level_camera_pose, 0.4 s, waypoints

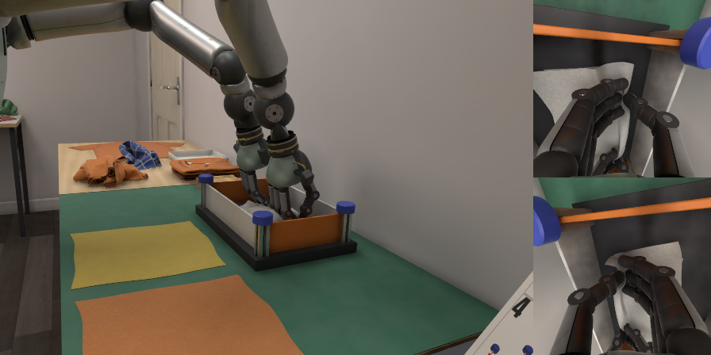R 80 277 816, 28 95 15, -85 31 -42, 0, tips 0 -6 143, 23 4 146, 0 11 148, -23 5 145. L 13 278 955, 29 95 14, 85 -32 42, 0, tips 0 10 144, 23 -1 145, 0 -7 148, -23 -2 145. Base. Camera 330, 1 23 97, 100 -4 0
R520569454528595515415531458000t500500500i500500500m500500500r500500500 L503569489529595514585468542000t500500500i500500500m500500500r500500500 B500500500

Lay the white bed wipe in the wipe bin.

R522571455528595515415531459000t500503499i500500499m500494497r500500501 L505571490t500495498i500499500m500507497
